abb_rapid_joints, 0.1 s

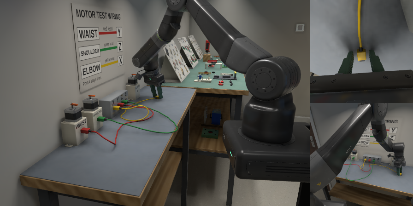R joints 42 61 64 -18 56 100, 447 -512 17, -17 -19 -97, 75 -66 0, 35. Torso joints 488. Camera 332 744 362, 10 -95 -29, -99 -10 -1
MoveAbsJ [42.2,61.4,64.4,-18.3,55.5,99.9], vmax, fine, tool0;
g_MoveTo 35.0;
Set_torso [488.2];

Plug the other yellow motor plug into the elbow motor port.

g_MoveTo 0.0;
